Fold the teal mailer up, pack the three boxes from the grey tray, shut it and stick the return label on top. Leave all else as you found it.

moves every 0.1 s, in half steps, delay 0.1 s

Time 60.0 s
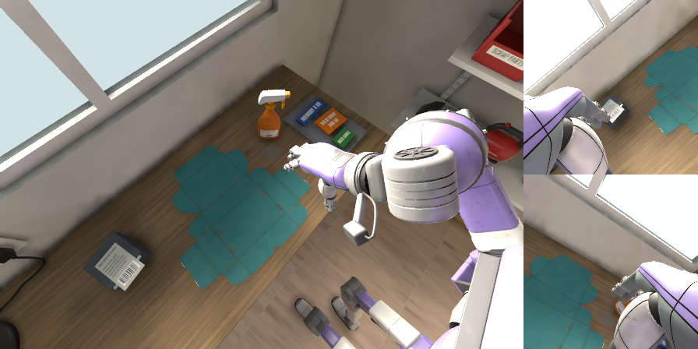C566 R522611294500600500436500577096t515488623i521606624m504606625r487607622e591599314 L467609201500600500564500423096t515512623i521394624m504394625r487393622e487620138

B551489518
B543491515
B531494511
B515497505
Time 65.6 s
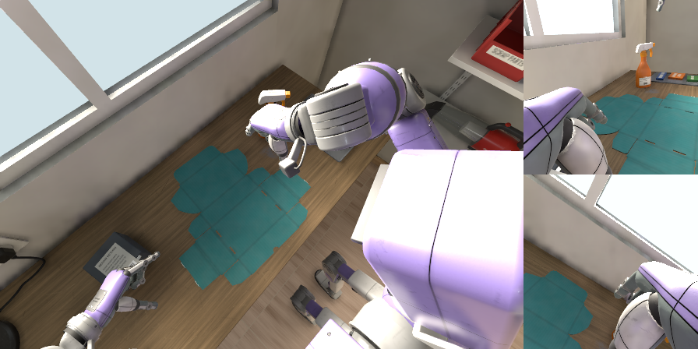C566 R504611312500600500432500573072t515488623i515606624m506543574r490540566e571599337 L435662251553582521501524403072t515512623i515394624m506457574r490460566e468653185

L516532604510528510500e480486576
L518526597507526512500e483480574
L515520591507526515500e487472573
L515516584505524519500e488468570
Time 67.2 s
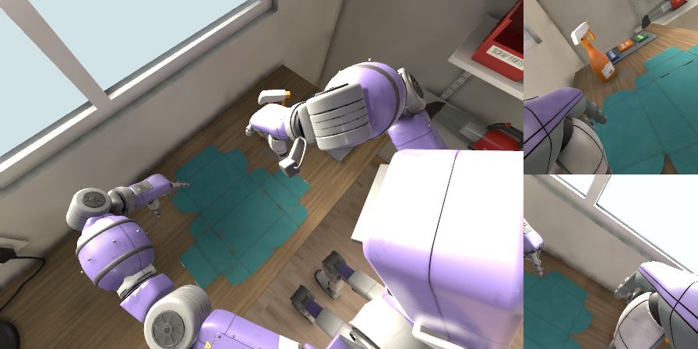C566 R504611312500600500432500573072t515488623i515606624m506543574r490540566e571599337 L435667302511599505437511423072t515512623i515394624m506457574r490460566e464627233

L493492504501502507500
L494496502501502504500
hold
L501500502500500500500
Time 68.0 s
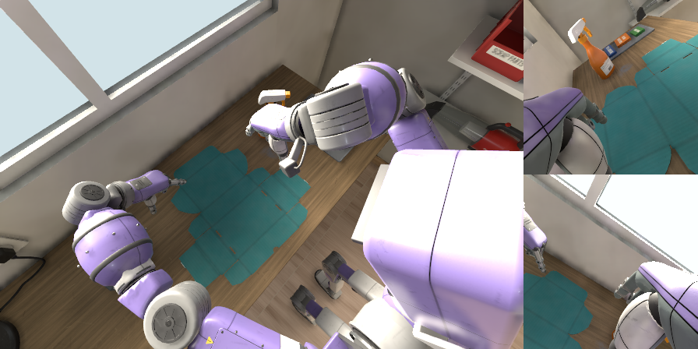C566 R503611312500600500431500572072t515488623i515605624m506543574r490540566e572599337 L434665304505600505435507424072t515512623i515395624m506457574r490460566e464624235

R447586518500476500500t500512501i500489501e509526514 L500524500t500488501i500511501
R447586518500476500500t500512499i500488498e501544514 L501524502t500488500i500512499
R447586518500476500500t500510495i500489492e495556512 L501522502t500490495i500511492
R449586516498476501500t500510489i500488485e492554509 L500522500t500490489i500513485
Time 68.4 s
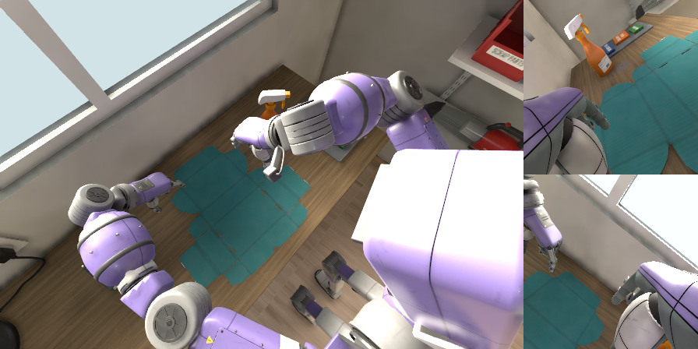C566 R492629316501600500420500560049t515503624i515590624m506543574r490540566e572607340 L434670304505600505435507424049t515497624i515410624m506457574r490460566e464626234

R449584516498476501500t501511486i500491489 L500522500t501489485i500509488
R447586518501476502500t500509497i500494499m500500499r500500499 L501524502t500491497i500505499m500500499r500500499
R449584516501476502500t499500497i500500497m500500501r500500499 L501522502t499500497i500500497m500500501r500500501
R449586516500476500500t499501497i500499499m500500501 L500522500t499499497i500501499m500500501r500500501
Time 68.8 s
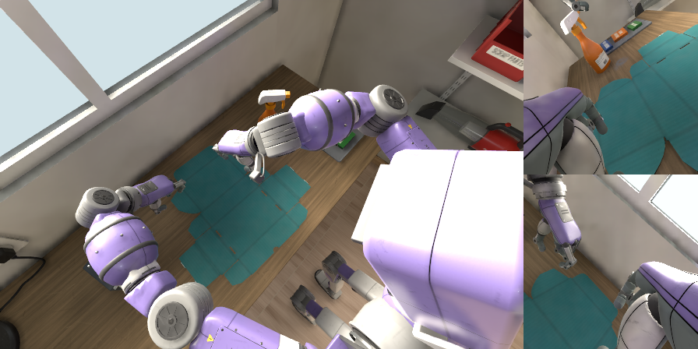C566 R483645319501600500411501547031t516515613i515579613m506543574r490540566e570615340 L434674304505600505435507424031t516485613i515421613m506457574r490460565e464628234

R447586518498478501500t500509494i501492497m500500498r500500498 L500522500t500491494i501508497m500500498r500500498
R447584515500478503500t500501498i500501500m500500499r500500501 L501522502t500499498i500499500m500500499r500500499
R449586516501476502500t501504500i501496498m500500498r500500499e475542482 L501522502t501496500i501504498m500500498r500500499
R449584516501476502500t501496498i500504497m500500501r500500501e475536479 L501522502t501505498i500496497m500500501r500500501
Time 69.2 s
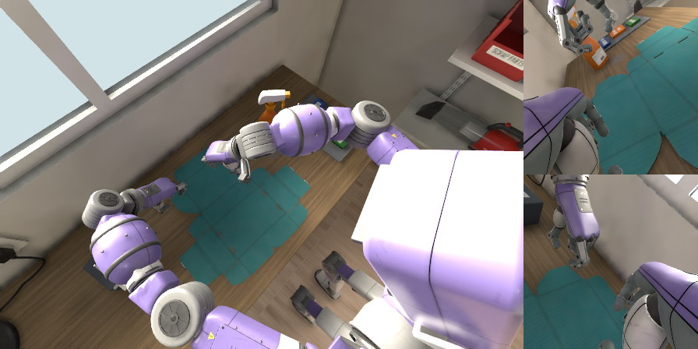C566 R470665323501600500404501528026t515519609i516576611m506543573r490540565e564629337 L434680304505600505435507424026t515481609i516424611m506457573r490460565e465631235

R453584515500478503500t500499500i500500499 L500522500t500501500i500500499
R459590513498482501500t500497498i500504499 L500522500t500503498i500496499r500500501
R471594509500488500500t500498499i500502499r500500501 L501522502i500498499
R483592504501492502500 L501522502
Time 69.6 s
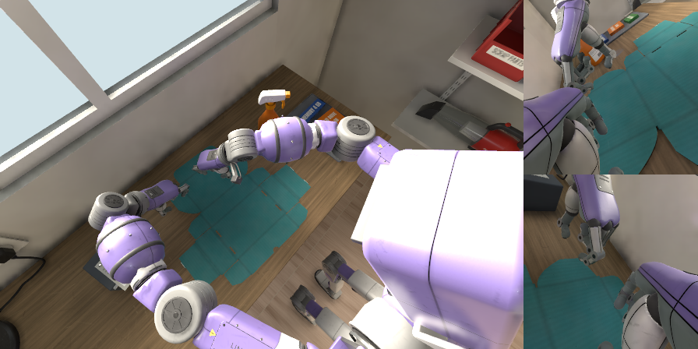C566 R462681326501600500401501515028t516517608i516577609m506543574r490540566e560635333 L434684304505600505435507424028t516483609i516423609m506457574r490460566e465633235

R494566502 L500522500
R498534501 L500522500
R500520500 L501522502
R500518500 L501520502
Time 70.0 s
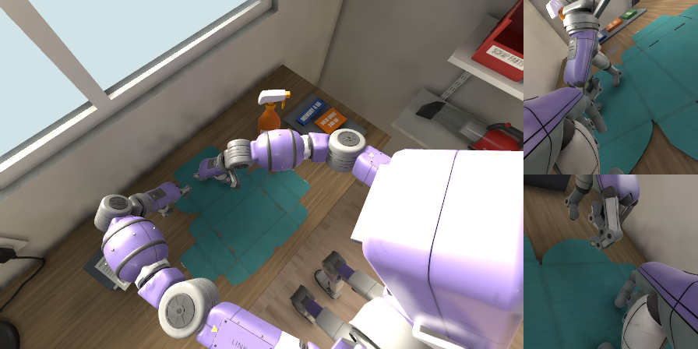C566 R459695327500600500401500511030t516516607i516578608m506543574r490540566e558643329 L434689304505600505435507424030t516484607i516422608m506457574r490460566e466635237

R500514500 L500514500
hold
R500514500
hold
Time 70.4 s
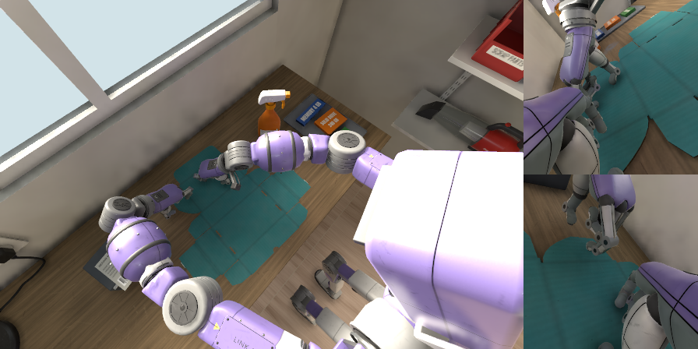C566 R459696327500600500401500512030t516516607i516578607m506543574r490540566e558643329 L435691304505600505435507424030t516484607i516422608m506457574r490460566e467636238

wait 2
Rt500499500
L497502503
hold
Ri499500500
hold
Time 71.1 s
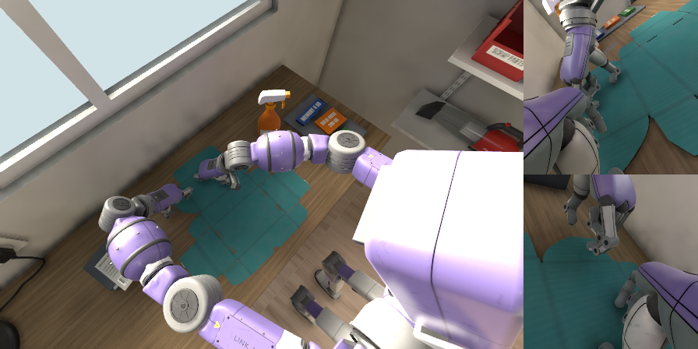C566 R459696327500600500401500512030t515516607i516578607m506543574r490540566e558643329 L434691304505600505435507424030t516484607i516422608m506457574r490460566e467636239

hold
R500516500 L498520501
R499518498 L503538503500498500500
L505534506
L506518508
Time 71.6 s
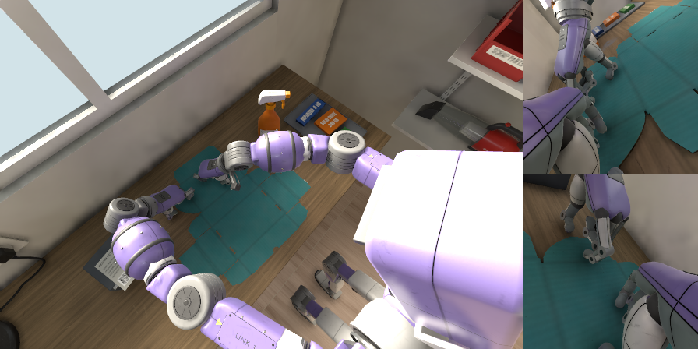C566 R459696327500600500401500512030t515516607i516578607m506543574r490540566e558643329 L435696305505600505435507424030t516484607i516422608m506457574r490460566e468638239

Ri499500501 L509508514
Rt502499501 L513508515
L509504511
Rt502499500 L508500509
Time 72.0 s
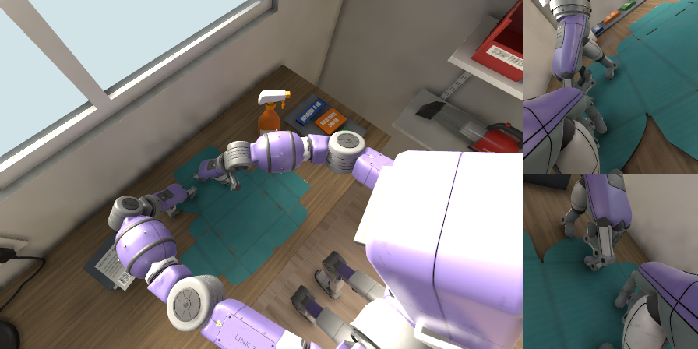C566 R459696327500600501401500512030t515515607i516578608m506543574r490540566e558643329 L436696306504600505436506424032t516486607i516422608m506457574r490460566e468639239

Ri499501500 L506492508
R500518500 L506482508
Rt502499500 L508474509
L510472512t501496498
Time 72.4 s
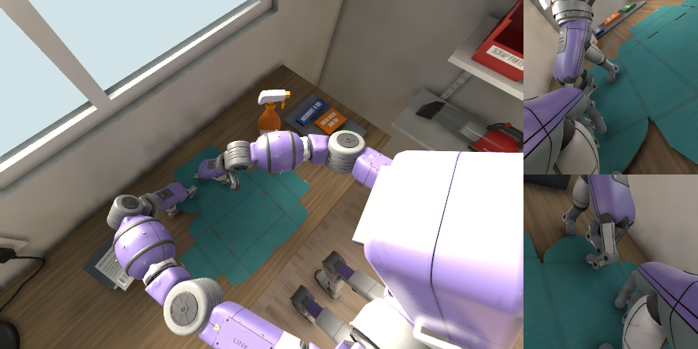C566 R459696327500600500401500511031t515515607i516578607m506543574r490540566e558643329 L437694306504600505436507424033t515487608i516422608m506457574r490460566e467639237

Rt502499500 L514472517
Rt503500500 L518472522t501495497
L523474525e496482501
Ri500502500 L522480523t501494497
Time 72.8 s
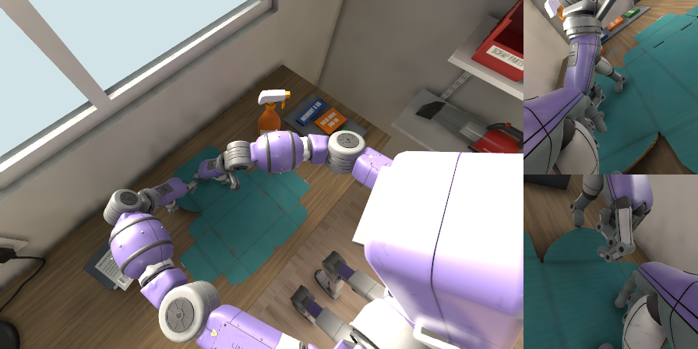C566 R459696327500600501401500511031t515515607i516578607m506543574r490540566e558643329 L439687308504600505436507424032t516486608i516422608m506457574r490460566e466636235

L500490497500494497500
Ri500501501 L475500466500488497500
Ri499500501 L465502451502478499500t500501500
L474502456502472499500t500503501
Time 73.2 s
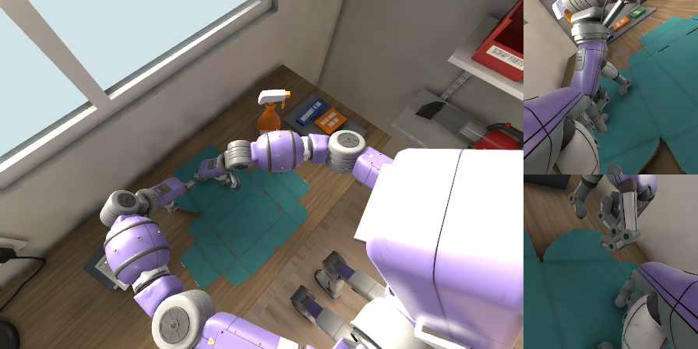C566 R459696327500600500401500512030t516516607i516579607m506543574r490540566e558643329 L437685304504600506443507418027t516481606i516422608m506457574r490460566e463635227

Rt502499501 L481506461502468499500t500504501
L482506463502468499500
L484506462502468499500
L484504464502470499500
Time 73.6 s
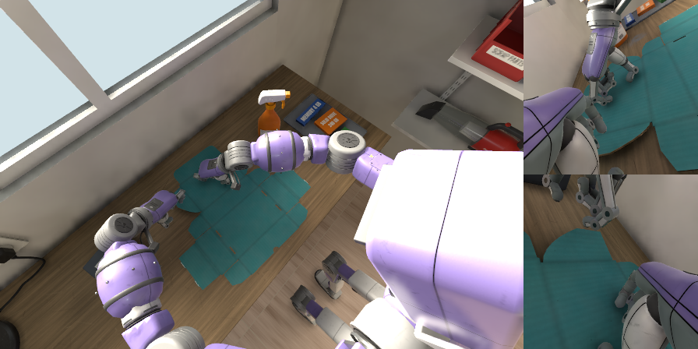C566 R459696327500600500401500511031t516516607i516579608m506543574r490540566e558643329 L433685297503600508461508408030t516484607i516422608m506457574r490460566e461635214

Rt501499500 L491504479502482499500
L495504494
hold
L498502501
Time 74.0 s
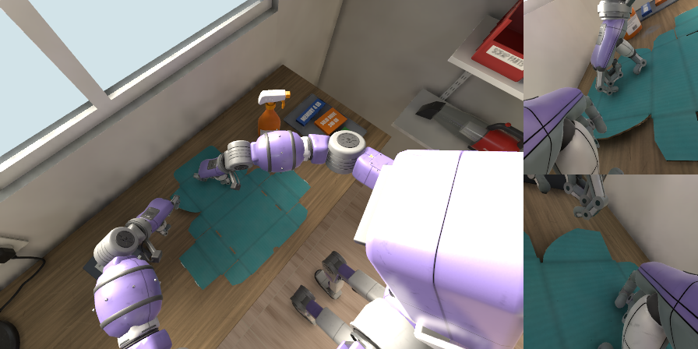C566 R459696327500600500401500512031t516515607i516579608m506543574r490540566e558643329 L432686293502600509472509404030t516484607i516422608m506457574r490460566e460636205

Lt504497503i504505503m499503495r500502495
Lt507482501m499501493
Lt507480500i503505503m500501493r500502495
Lt506485500i502494503m500501495r500501497
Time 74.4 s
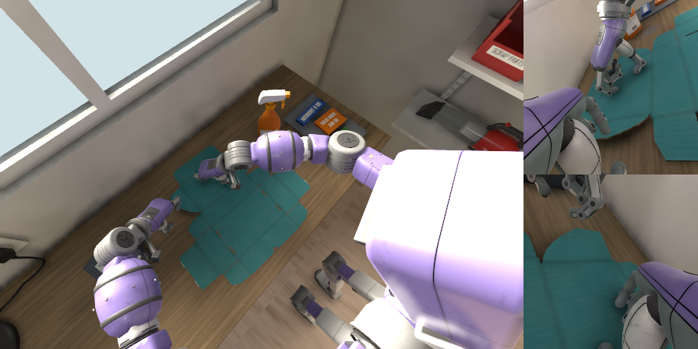C566 R459696327500600500401500512031t516515607i516579608m506543574r490540566e558643329 L432686293502600509472509405017t521474609i520426610m505458568r490461561e460636205

Lt504493500i502489502
Lt503497500i502489502m500501498
Ri499500500 Lt503499501i502488501
Lt503500503i501488500
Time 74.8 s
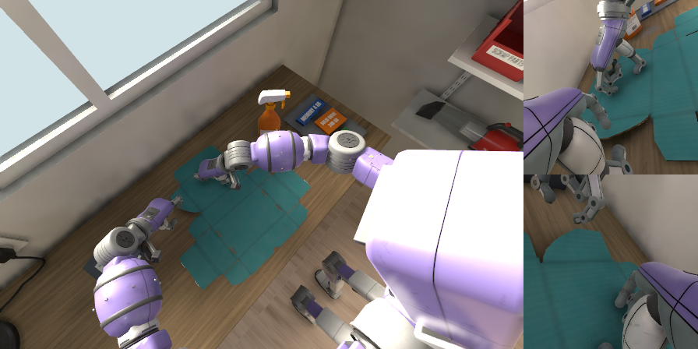C566 R459696327500600500401500512031t516515607i516579608m506543574r490540566e558643329 L432686293502600509472509405011t527463609i522415614m505460564r490462559e460636205

Lt504501504i501488500
Li501488499
Lt503501502i501488498
Lt503501502i501488497
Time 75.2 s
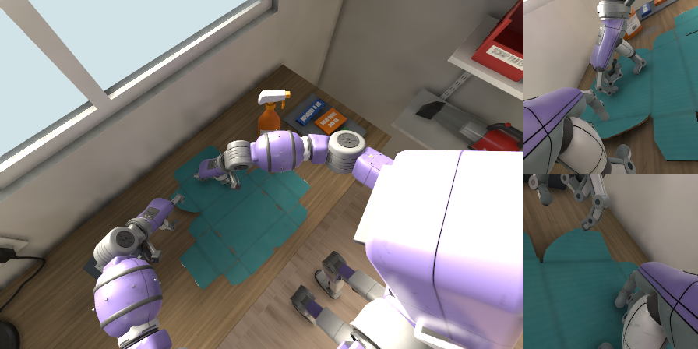C566 R459696327500600500401500512031t516515607i516579608m506543574r490540566e558643329 L432686293502600509472509405020t531464613i524399613m505460564r490462559e460636205

Li501488496
Rt501499501i500500501 Lt498514504i498504504
Lt501506502i498504504
Lt502502502i500496500
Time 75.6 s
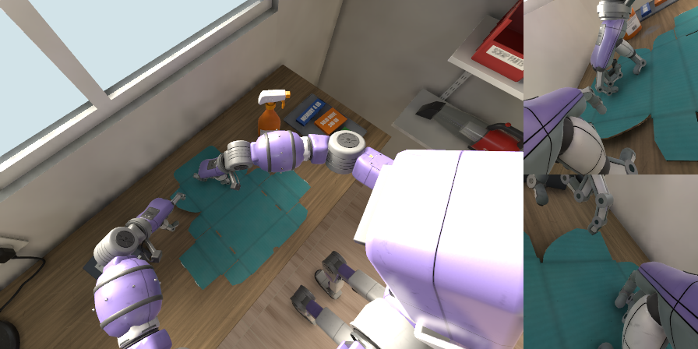C566 R459696327500600500401500512031t516515607i516578608m506543574r490540566e558643329 L432686293502600509472509405032t533473617i523393614m505460564r490462559e460636205

Lt502499501i502488495
Lt502500501i502488495
Ri499500500 Lt502501501i501490495
Rt501500500i499500500 Lt502500501i501493497
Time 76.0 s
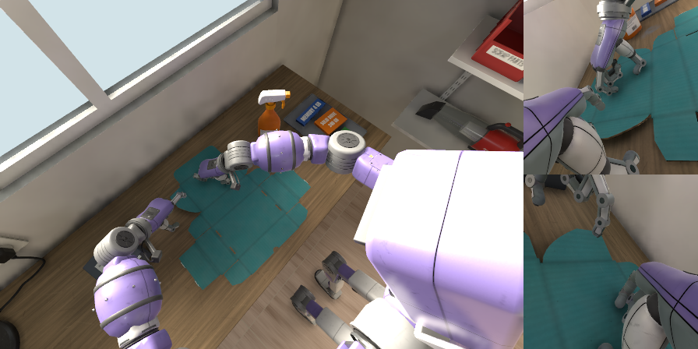C566 R459696327500600500401500512031t516515607i516578608m506543574r490540566e558643329 L432686293502600509472509405037t535472618i525380609m505460564r490462559e460636205

Ri499500500 Lt502500501i501495498
Ri499500500 Lt502500501i501496499
Ri500499500 Lt502500501i500496499
Rt500499500i500499500 Lt502499501i500496499
Ri500499500 Lt502500501i500496499
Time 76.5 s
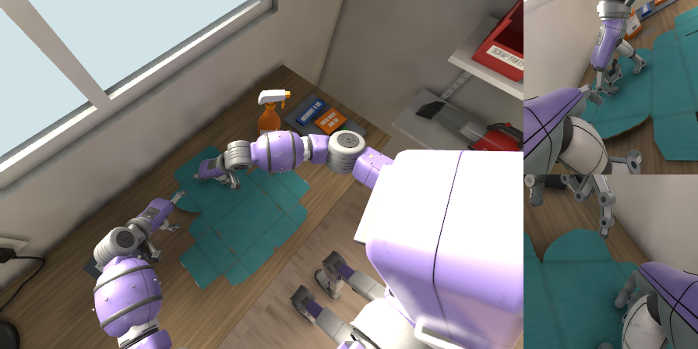C566 R459696327500600500401500512031t516515607i516578608m506543574r490540566e558643329 L432686293502600509472509405042t538472620i526372606m505460564r490462559e460636205

Ri499500500 Lt502501501i500496498
R502512499i500501500 Lt502502501i500496497
R508478494503496500500e510484515 L498502494499496498500t502503501i500496497
R517442489507492502500e520468527 L498502488497492500500t503503501e499490483
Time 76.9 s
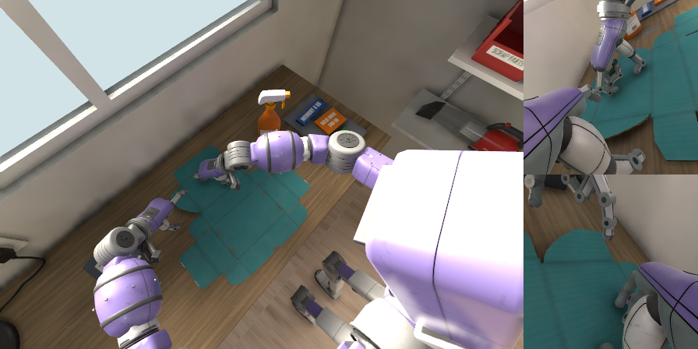C566 R460696327500600501401500511030t515515607i516578607m506543574r490540566e558642330 L432686293503600509472509404046t541473621i526366603m505460564r490462559e460636205

R535440476515484506500t501500500e536472538 L500500484498492501500i501497499
R552470465521478506500t500501500e546488537 L502500483498494501500t503501501i501498499
R561492460524474507500e552498535 L500504484499492498500t503501500i500497498
R561496460525474508500e550498532 L499504486499492498500t503500499i500496497
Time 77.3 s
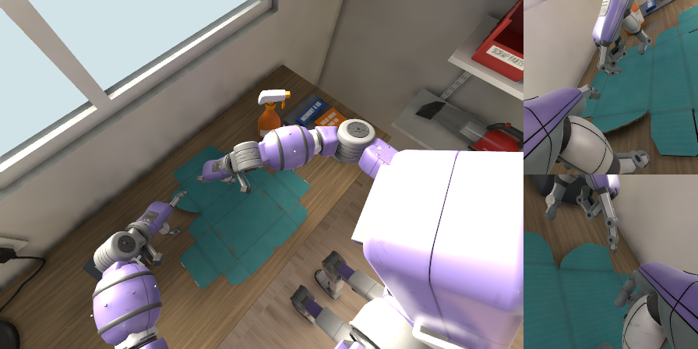C566 R468687321496599513400496498031t516515607i516579607m506543574r490540566e567638337 L431686290502600507477507403050t545476622i527362601m505460564r490462559e460634200

R561500460524474507500 L500504484498492501500t504500498
R561498460524474507500 L500502484498492501500t505500498i501497497
R559498462524474507500 L500500484497494500500t505500498
R561498460524474507500 L500502484499494498500t505500499i500499499
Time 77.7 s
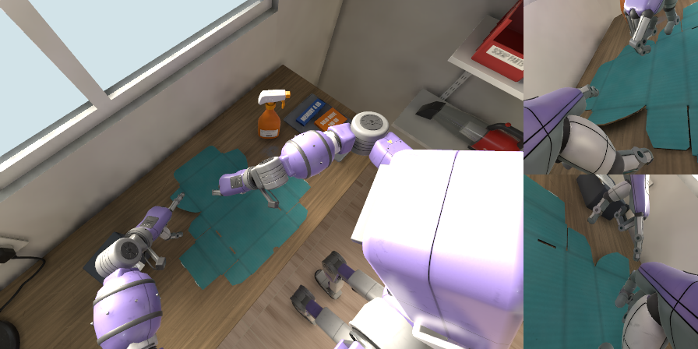C566 R479686314487595527402493480030t516516607i516579607m506543574r490540566e575639341 L431687287501600506483507402052t549476621i527358598m505460564r490462559e460634197

R561498460524474507500 L500502484500492500500t505500499
R560498463525474505500e531494513 L500504484498492501500t504499499
R560500463525474505500e527494511 L500504484497492500500t504499498
R560500463524474507500e528500508 L499502486497492500500t504499498
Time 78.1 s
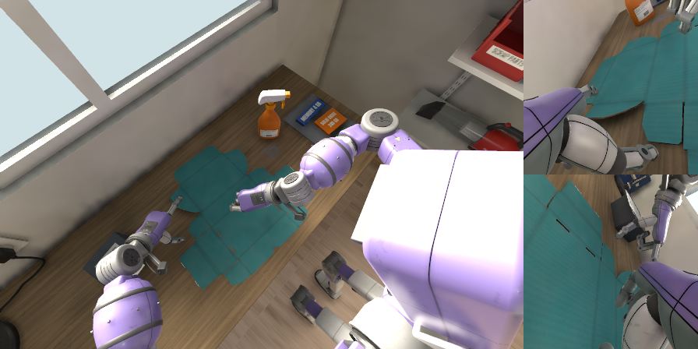C566 R491685306476588541409493460030t516516607i516579607m506543574r490540566e583639345 L431687283501600505488506401053t556476619i527357597m505460564r490462559e461633193

R559500464524476507500e524500507 L499502486498494501500t502500499
R556506464524476507500 L500500484500494500500t502500499
R544538472519480505500 L500502484499492498500t502500499
R532568482513488503500 L498504481497490500500
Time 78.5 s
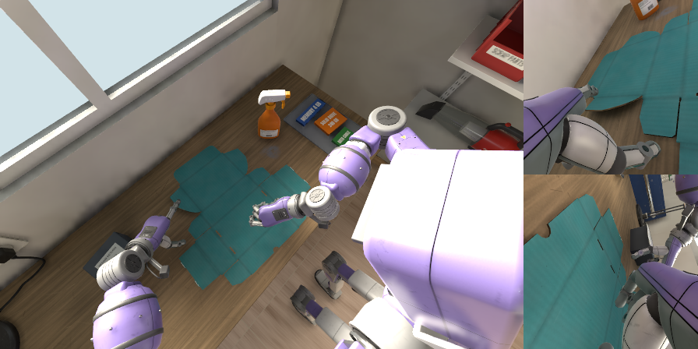C566 R505686298461577551419498441030t516516607i516579607m506543574r490540566e589641346 L431687279501600504494504400052t560475617i527357597m505460564r490462559e462632189

R516560492506494501500 L499508464496482501500t502500500
R505534496 L500516450494474499500t503500499
R500520497 L500542469494476499500t505499498
R500522500 L500566500494484499500t507498496
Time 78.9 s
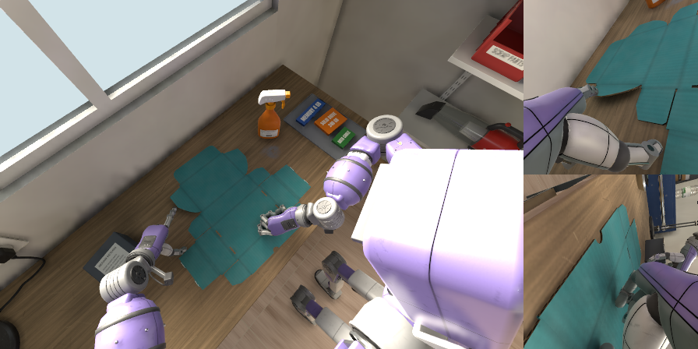C566 R508695296458574553422500438030t514516607i516579607m506543574r490540566e592648345 L431690271500600501509501400052t563475616i527357597m505460564r490462559e463631182

R500524500t503499500 L499556521498496501500t507498496
L503544526503510500500t505501497
Rt505499500i500499501 L501542533508520504500t503500498
L498540538512528505500t503498498
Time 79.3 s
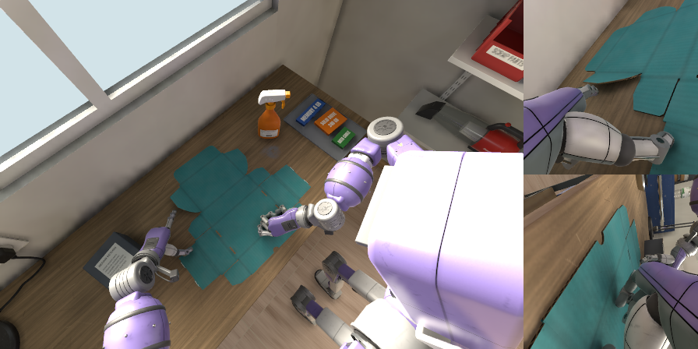C566 R508695296457573553421499438030t512516607i516579606m506543574r490540566e592648345 L431696274503600501510501401055t577478608i527357597m505460564r490462559e463634186

Rt506499500i500499502 L500534541512534508500t501495499e493522542
Rt507499500 L502526543508536509500t501494499i501499498
Rt508499500 L498516538503534510500t501495499
Rt508500500i500500502 L499504530505530509500t502495498i503498496
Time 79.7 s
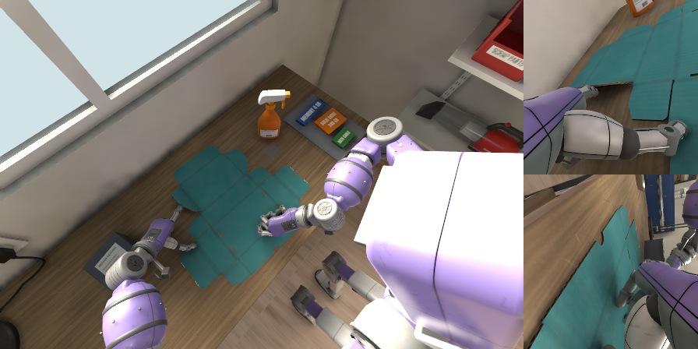C566 R507695296457574553422499438031t513515607i516578607m506543574r490540566e592648345 L431699282505600507486508401058t591482597i526357598m505460564r490462559e461638196

Rt509500500 L511482517505522509500t502497498i503497496
Ri500500502 L529462504502514506500t504498496i504496496
Rt510500500 L539448497503514503500t505499495i505499500
Ri500500502 L539446491501518502500t505498494i508500500
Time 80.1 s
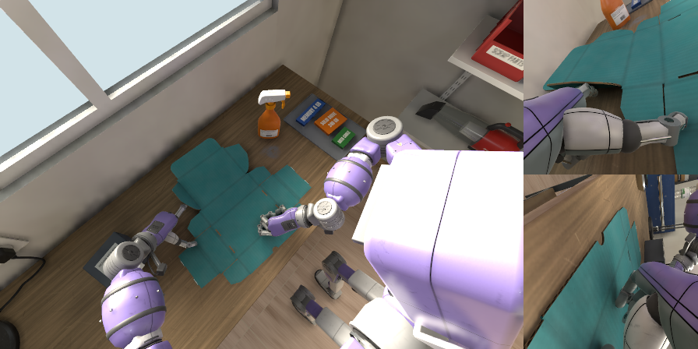C566 R507695296458574553422499438030t514515607i516578607m506543574r490540566e592648345 L433696285503600507470508405054t596477592i524358597m505460564r490462559e461638199

L541446484501524502500t504498494i510497496
L542448478503528500500t504497494i511493491
Rt510500499 L541454474503528500500t504497494i511492490
L543460470500528500500t504497494i511492489
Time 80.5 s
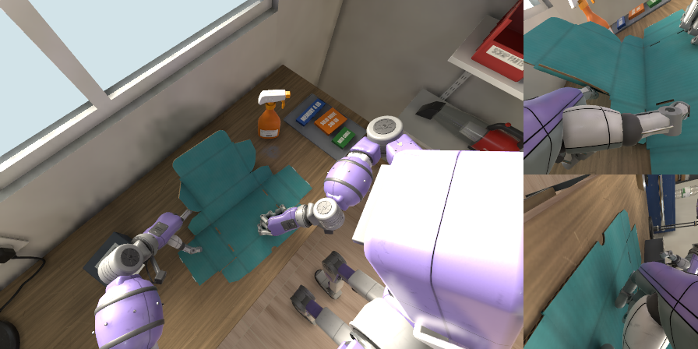C566 R507695296458574553422500438030t514515607i516578608m506543574r490540566e592648345 L440685281504600508459509409050t602474585i524359600m505460564r490462559e461634193

L546472465500524500500t504497494i509495492e506484466
Rt510500499 L547484456500520500500t504497494i504497495e510484455
L549500449t504497494i499497495e515490446
L549512449t502498494i493496494e522494438
